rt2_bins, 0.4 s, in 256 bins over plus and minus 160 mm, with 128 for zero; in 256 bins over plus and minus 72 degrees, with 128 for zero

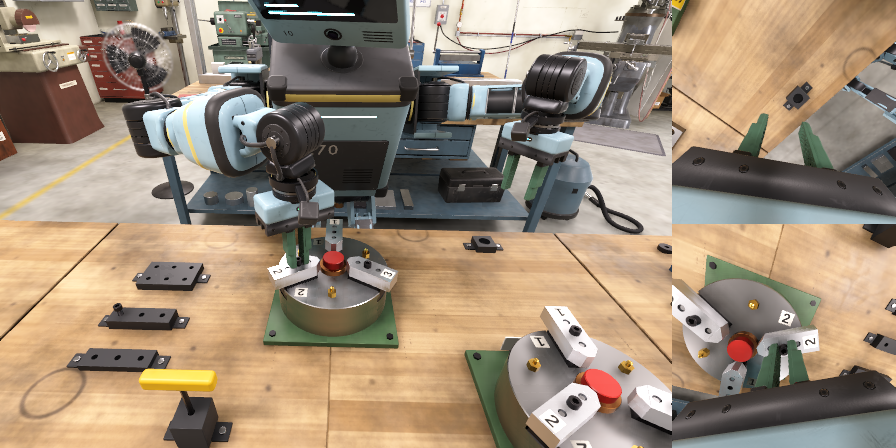R 566 -95 125, 1 0 -100, 48 -88 1, 12. L 410 345 171, 0 0 -100, -90 -44 0, 44. Base. Camera 1016 -58 480, -84 5 -54, 5 100 2

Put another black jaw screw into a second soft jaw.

0 128 128 128 128 128 39 255 128 128 128 128 128 128 154 128 128 128
